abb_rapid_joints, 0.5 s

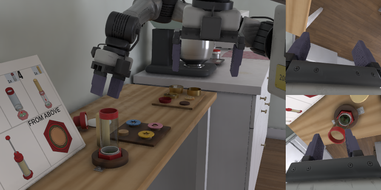R joints 110 27 -109 92 -85 66 122, 606 -88 1066, 31 12 -94, -79 -52 -32, 49. L joints 113 49 -87 109 112 -98 131, 461 216 1187, 4 -9 -100, -93 37 -7, 94. Torso joints 307. Base. Camera 723 804 1312, -23 -93 -28, -97 24 -1
T_ROB_R: MoveAbsJ [110.3,26.7,-109.2,92.1,-85.3,65.6,122.4], vmax, fine, tool0;
T_ROB_R: g_MoveTo 48.8;
T_ROB_L: MoveAbsJ [112.8,49.2,-87.1,109.3,111.7,-98.0,131.1], vmax, fine, tool0;
T_ROB_L: g_MoveTo 94.0;
Set_torso [307.0];
Set_base [0.0,0.0,0.0];

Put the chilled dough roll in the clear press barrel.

T_ROB_R: MoveAbsJ [111.3,39.1,-112.8,106.1,-107.9,50.1,90.3], vmax, fine, tool0;
T_ROB_L: MoveAbsJ [112.7,49.3,-87.2,109.4,111.6,-97.9,131.1], vmax, fine, tool0;
Set_torso [308.6];
